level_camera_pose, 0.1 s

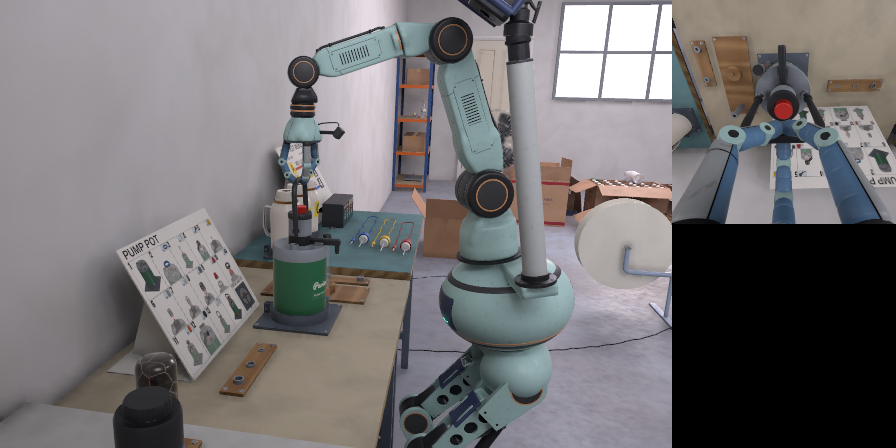R -79 219 1359, 0 100 0, -68 0 -74, 7, tips 0 -9 144, 6 1 146, -17 9 146. Base. Camera 582, 0 24 97, 100 -2 0
R480555590500600500432500426007t500500500i500500500m500500500 B500500500

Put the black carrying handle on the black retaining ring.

R481555590497600501432498426000t500507496i486497493m516493492
